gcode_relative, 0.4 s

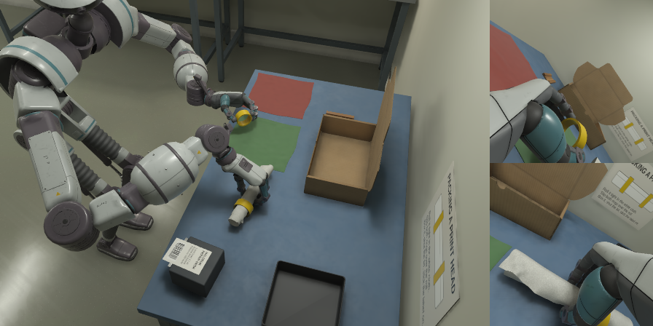R 774 -204 886, 3 -1 -100, 99 -16 3, 31, tips 21 28 154, 29 80 155, 6 80 155. L 646 110 927, 62 -79 0, -79 -62 1, 50, tips 21 -19 153, 30 -90 154, 6 -90 154. Base. Camera 997 -1006 1939, -20 65 -74, 96 29 0

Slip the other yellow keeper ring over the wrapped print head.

T1 G91 G1 X0.7 Y2.0 Z2.7 A0.1 B0.0 C0.5 S16.5
T2 G91 G1 X0.0 Y0.0 Z0.0 A0.0 B0.0 C0.0 S35.7
